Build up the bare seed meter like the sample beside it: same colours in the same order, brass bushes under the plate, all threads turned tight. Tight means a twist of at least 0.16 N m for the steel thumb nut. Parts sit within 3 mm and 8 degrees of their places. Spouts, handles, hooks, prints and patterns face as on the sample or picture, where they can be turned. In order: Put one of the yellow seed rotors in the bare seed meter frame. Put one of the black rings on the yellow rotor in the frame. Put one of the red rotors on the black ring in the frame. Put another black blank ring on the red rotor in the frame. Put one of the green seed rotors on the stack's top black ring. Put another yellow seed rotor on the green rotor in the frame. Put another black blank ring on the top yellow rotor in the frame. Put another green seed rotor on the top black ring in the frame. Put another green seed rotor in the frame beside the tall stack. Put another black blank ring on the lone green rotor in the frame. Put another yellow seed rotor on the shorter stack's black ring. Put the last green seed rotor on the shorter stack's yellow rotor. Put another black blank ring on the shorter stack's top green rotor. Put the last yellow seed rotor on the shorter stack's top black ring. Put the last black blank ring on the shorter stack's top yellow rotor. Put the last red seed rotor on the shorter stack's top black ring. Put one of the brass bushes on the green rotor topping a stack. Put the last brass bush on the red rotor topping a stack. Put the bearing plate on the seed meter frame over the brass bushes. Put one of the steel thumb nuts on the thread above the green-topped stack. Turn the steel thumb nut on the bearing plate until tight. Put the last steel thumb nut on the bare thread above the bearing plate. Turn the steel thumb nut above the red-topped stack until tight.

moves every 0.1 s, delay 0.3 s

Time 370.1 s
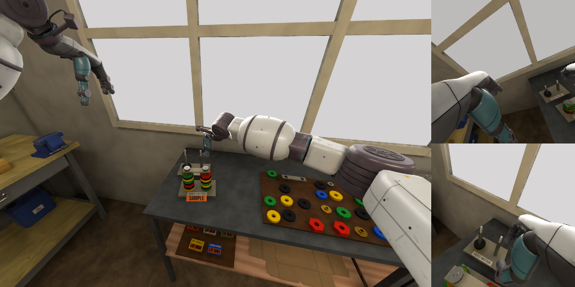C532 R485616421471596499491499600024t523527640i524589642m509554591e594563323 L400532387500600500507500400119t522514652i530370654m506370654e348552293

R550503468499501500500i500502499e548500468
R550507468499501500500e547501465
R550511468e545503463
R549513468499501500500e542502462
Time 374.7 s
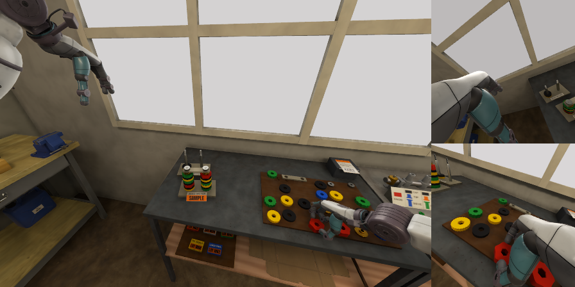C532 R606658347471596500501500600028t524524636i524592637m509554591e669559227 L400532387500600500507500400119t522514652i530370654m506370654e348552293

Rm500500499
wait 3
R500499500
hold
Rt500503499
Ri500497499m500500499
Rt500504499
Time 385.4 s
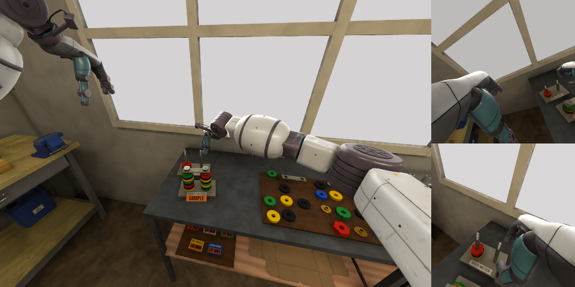C532 R486616427467595501497498600028t523525640i524592642m509555592e592563324 L400532387500600500507500400119t522514652i530370654m506370654e348552293

R556509474499504499500e547502470
R555511475499504499500e544503469
R554513475499504500500e542504467
R553519475498504500500e539506465
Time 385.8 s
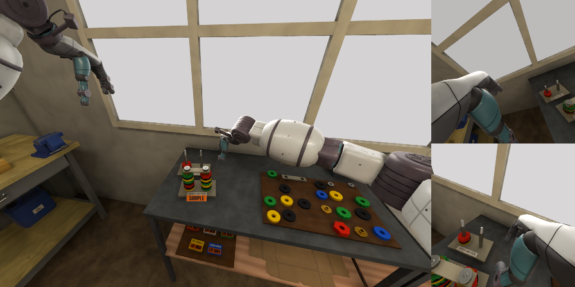C532 R508617416468595502503499600033t523521638i523595640m508554593e614563313 L400532387500600500507500400119t522514652i530370654m506370654e348552293

R553520476499504500500e537505464
R553520477499504499500e534504464
R552524475499504499500e533505463
R551521476499504500500e531503462
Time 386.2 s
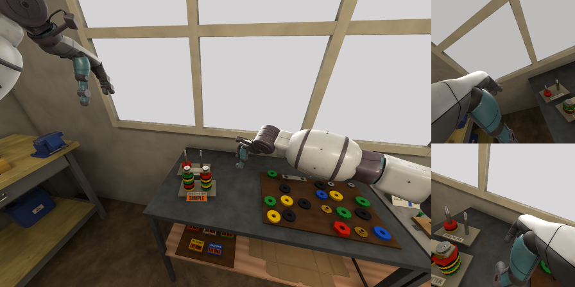C532 R530622406469595504509499600034t523521639i523595640m508554593e631565300 L400532387500600500507500400119t522514652i530370654m506370654e348552293

R552520477499505500500e529501461
R552522476499505499500e527501460
R552521476500504499500e525500460
R552522476500504499500e524499460
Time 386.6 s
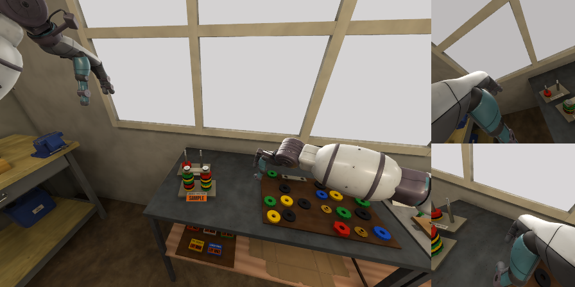C532 R551630396470595505515499599034t523521639i523595640m508554593e645567284 L400532387500600500507500400119t522514652i530370654m506370654e348552293

R552521476500504500500e522498460
R551521476499504500500e520498461
R552519477499505500500e517497462
R550520477499505500500e515496464
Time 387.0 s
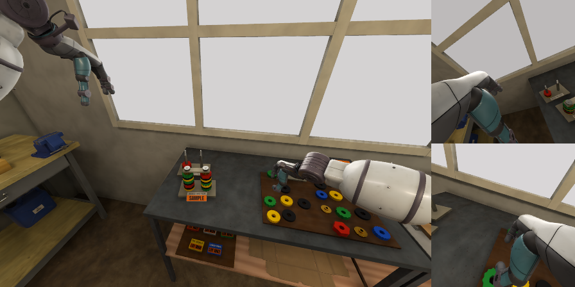C532 R572639387471595507521499598034t523521639i523595640m508554593e655567269 L400532387500600500507500400119t522514652i530370654m506370654e348552293

R547519478500504499500e513495466
R538516482500503499500e509495474
R526511488
R514505494500501500500
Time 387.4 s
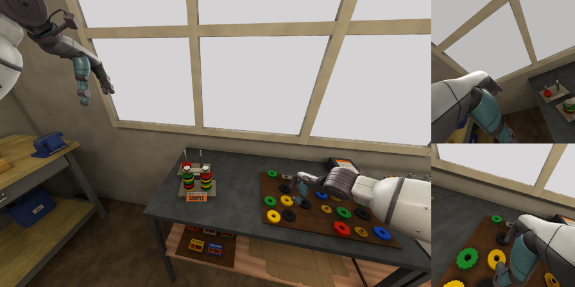C532 R593647377471595508528500596034t523521639i523595640m508554593e662566253 L400532387500600500507500400119t522514652i530370654m506370654e348552293

R506505497
hold
hold
hold
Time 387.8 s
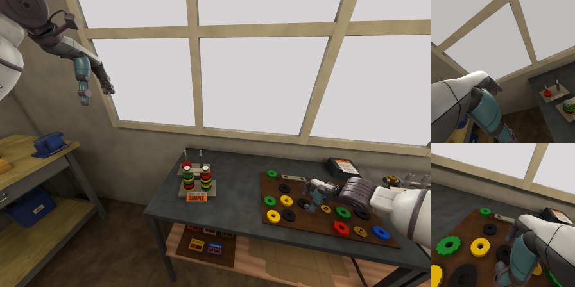C532 R604652372472596509530500595034t523521639i523595640m508554593e665565245 L400532388500600500507500400119t522514652i530370654m506370654e348552293

hold
R503505505500501500500
R506511510500502500500
R506515511500502500500
R505514510500502500500
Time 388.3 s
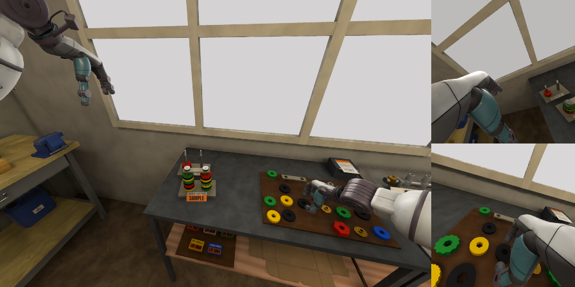C532 R605652372472596509531500595034t523521639i523595640m508554593e665565245 L400532387500600500507500400119t522514652i530370654m506370654e348552293

R503514506
R502513502
hold
R500502500
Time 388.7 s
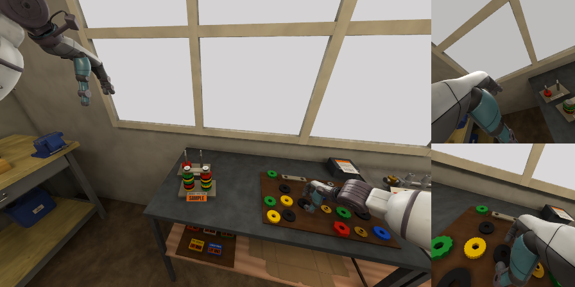C532 R607657375472596510533500594034t523521639i523595640m508554593e664567248 L400533387500600500507500400119t522514652i530370654m506370654e348552293

hold
Rt501502496i501499497
Rt501505495i501495495
hold
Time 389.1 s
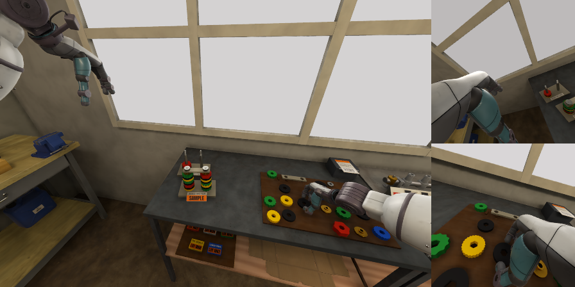C532 R608660376472596510534500594034t523521639i523595640m508554593e663569249 L400532387500600500507500400119t522514652i530370654m506370654e348552293

Rt500504498i501496498
Rt499500502i500498500
Rt500504501i501494499m500500497
Rt500510499i501489497m500499496
Rt501512498
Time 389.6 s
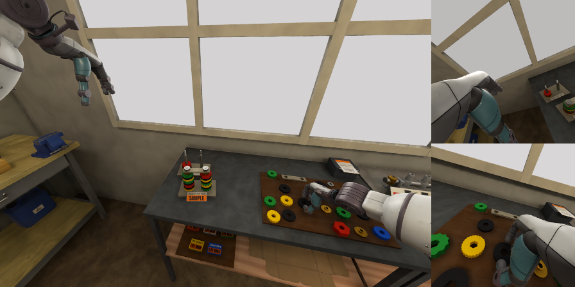C532 R608661376472596510534500594029t525524635i524593636m508554593e663569249 L400532387500600500507500400119t522514652i530370654m506370654e348552293

Rt501512497i502489496m500500496
Rm500500496
Rm500500496
Rm500500496
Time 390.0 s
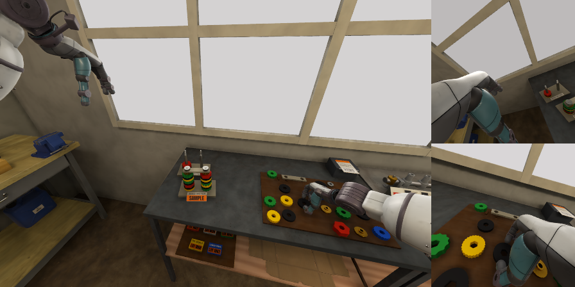C532 R608661376472596510534500594029t524523636i524592636m509554590e663569249 L400532387500600500507500400119t522514652i530370654m506370654e348552293

R500499500
Rm500500496
hold
Rm500500497
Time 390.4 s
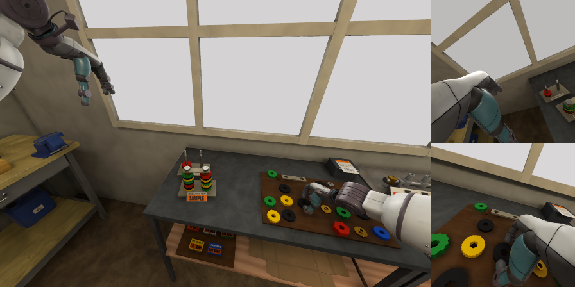C532 R608660376472596510534500594029t524523636i525592636m509554585e663569249 L400532387500600500507500400119t522514652i530370654m506370654e348552293

Rm500501498
hold
R499497500m500502498
R499490500
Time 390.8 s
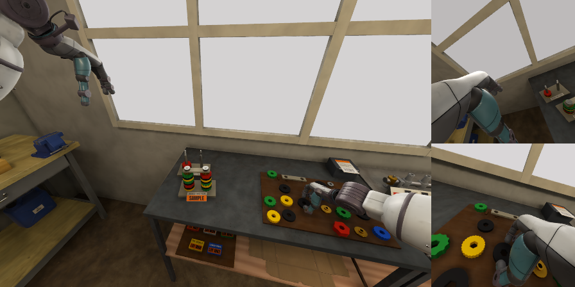C532 R608660376472596510534500594029t524523636i525592636m509554580e663569248 L400532387500600500507500400119t522514652i530370654m506370654e348552293

R493482503
R483475508
R470473514500498500500e495495519
R459474519500497500500e491497528
R452477523500495500500
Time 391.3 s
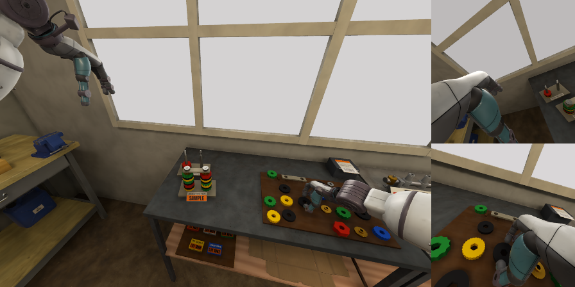C532 R607657376472596510534500594030t524523636i525592636m509556578e664568248 L400532387500600500507500400119t522514652i530370654m506370654e348552293

R449479524500495500500
R450481524499495499500
R449481523500496500500e480501539
R449481523500495500500e478499539
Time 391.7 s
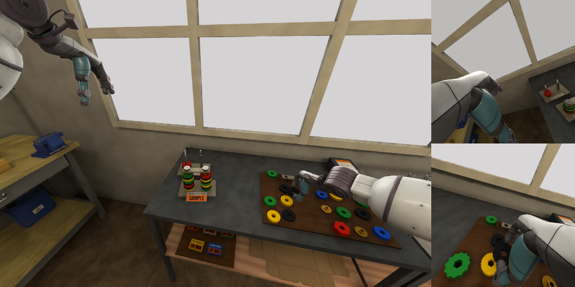C532 R592646383472595509530500595030t524523636i525592636m509556578e660566258 L400532387500600500507500400119t522514652i530370654m506370654e348552293

R449481523500495500500e476499538
R449481524500495500500e474499538
R449481524501496500500t500512496i501490497e473498538
R450481523501496500500e471498538
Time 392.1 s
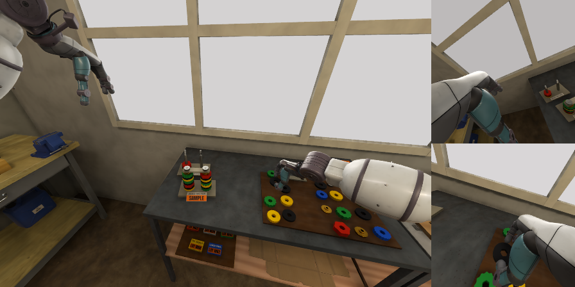C532 R571638392471596507523500597030t524523636i525592636m509556578e652567273 L400532387500600500507500400119t522514652i530370654m506370654e348552293

R449480523500495500500e469497537
R450480524500495500500e467496536
R449481524500495500500e465495535
R449482523501496500500e464495534
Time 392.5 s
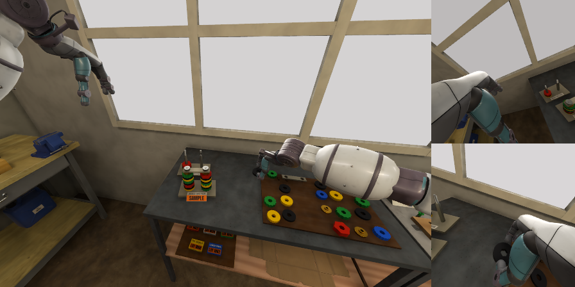C532 R551631402471596505517500598030t524523636i525592636m509556578e642567289 L400532387500600500507500400119t522514652i530370654m506370654e348552293

R449481523501496500500e462494533
R449484524501495500500e460494531
R448486525500495500500e457495530
R447490524500495500500e454496529
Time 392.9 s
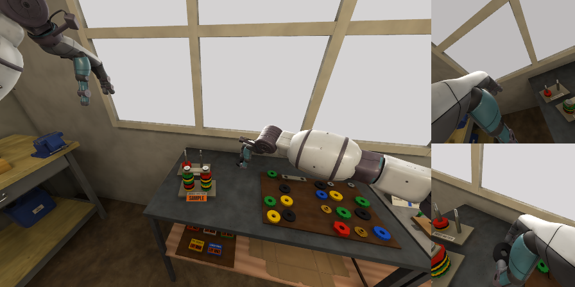C532 R530623412471596503510500599030t524523636i524592636m509556578e628565303 L400532387500600500507500400119t522514652i530370654m506370654e348552293

R446494524501496500500e452498527
R447496525501496500500e450499525
R447499525501496500500e448500522
R447503524501495500500e446502520
